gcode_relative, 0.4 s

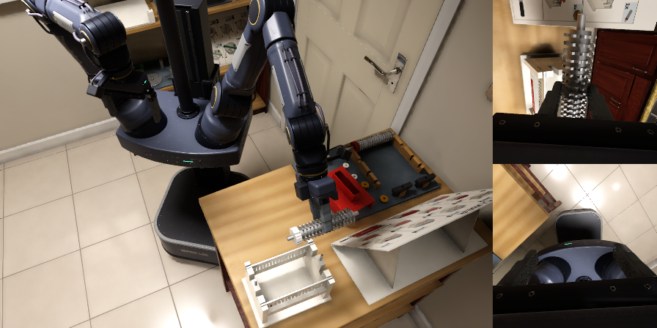R 308 18 368, 0 0 -100, 0 -100 0, 110. L 458 518 243, 48 31 -82, 69 44 57, 37. Base. Camera 875 444 969, -60 -15 -79, -21 98 -3

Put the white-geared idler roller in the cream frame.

T2 G91 G1 X82.1 Y-40.0 Z-7.6 A3.6 B-6.0 C-0.4 S1.2
